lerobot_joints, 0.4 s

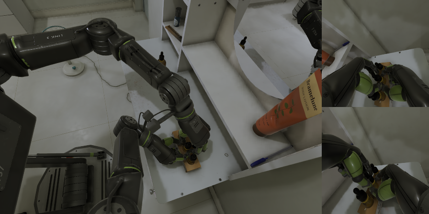R joints 89 -1 -121 89 -145 104 24, 567 -20 38, 87 14 -47, 16 -99 1, 7, tips 16 33 123, 16 65 125, 7 45 63, -10 43 56, -22 42 51. L joints 88 20 -90 78 83 -52 8, 573 -21 74, 0 0 -100, -62 78 0, 24, tips 15 -27 124, 24 -67 125, 6 -64 125, -10 -40 58, -22 -40 53. Torso joints 276. Base. Camera 428 -161 594, 13 50 -86, 98 -19 4
{"right_j1.pos": 88.9, "right_j2.pos": -0.9, "right_j3.pos": -120.6, "right_j4.pos": 89.4, "right_j5.pos": -144.6, "right_j6.pos": 103.8, "right_j7.pos": 23.5, "right_grip.pos": 7, "right_thumb_x.pos": 16.1, "right_thumb_y.pos": 33.3, "right_thumb_z.pos": 123.2, "right_index_x.pos": 15.6, "right_index_y.pos": 65.1, "right_index_z.pos": 124.6, "right_middle_x.pos": 6.7, "right_middle_y.pos": 45.0, "right_middle_z.pos": 63.0, "right_ring_x.pos": -10.1, "right_ring_y.pos": 43.4, "right_ring_z.pos": 55.6, "right_little_x.pos": -21.9, "right_little_y.pos": 41.9, "right_little_z.pos": 51.2, "left_j1.pos": 88.1, "left_j2.pos": 19.7, "left_j3.pos": -89.7, "left_j4.pos": 77.5, "left_j5.pos": 83.5, "left_j6.pos": -52.5, "left_j7.pos": 8.1, "left_grip.pos": 25, "left_thumb_x.pos": 15.1, "left_thumb_y.pos": -26.7, "left_thumb_z.pos": 124.0, "left_index_x.pos": 23.7, "left_index_y.pos": -67.3, "left_index_z.pos": 125.1, "left_middle_x.pos": 5.6, "left_middle_y.pos": -64.4, "left_middle_z.pos": 124.8, "left_ring_x.pos": -9.6, "left_ring_y.pos": -40.2, "left_ring_z.pos": 58.1, "left_little_x.pos": -21.7, "left_little_y.pos": -39.6, "left_little_z.pos": 52.7, "t1.pos": 276.0, "forward.pos": 0.0, "left.pos": 0.0, "turn_left.pos": 0.0}

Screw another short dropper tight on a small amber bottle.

{"right_j1.pos": 88.2, "right_j2.pos": -0.9, "right_j3.pos": -120.8, "right_j4.pos": 89.0, "right_j5.pos": -144.9, "right_j6.pos": 103.5, "right_j7.pos": 23.5, "right_grip.pos": 0, "right_thumb_x.pos": 19.9, "right_thumb_y.pos": 74.5, "right_thumb_z.pos": 99.9, "right_index_x.pos": 24.7, "right_index_y.pos": 20.4, "right_index_z.pos": 97.8, "right_middle_x.pos": 6.7, "right_middle_y.pos": 44.3, "right_middle_z.pos": 62.7, "right_ring_x.pos": -10.3, "right_ring_y.pos": 43.7, "right_ring_z.pos": 55.3, "right_little_x.pos": -21.3, "right_little_y.pos": 41.0, "right_little_z.pos": 52.0, "left_j1.pos": 88.7, "left_j2.pos": 19.5, "left_j3.pos": -91.3, "left_j4.pos": 81.0, "left_j5.pos": 74.0, "left_j6.pos": -54.0, "left_j7.pos": 26.0, "left_grip.pos": 26, "left_thumb_x.pos": 15.3, "left_thumb_y.pos": -26.1, "left_thumb_z.pos": 124.0, "left_index_x.pos": 23.8, "left_index_y.pos": -67.7, "left_index_z.pos": 125.1, "left_middle_x.pos": 5.6, "left_middle_y.pos": -66.7, "left_middle_z.pos": 124.8, "left_ring_x.pos": -9.6, "left_ring_y.pos": -39.9, "left_ring_z.pos": 62.7, "left_little_x.pos": -21.5, "left_little_y.pos": -39.5, "left_little_z.pos": 57.1, "t1.pos": 279.2, "forward.pos": 0.0, "left.pos": 0.1, "turn_left.pos": 0.0}
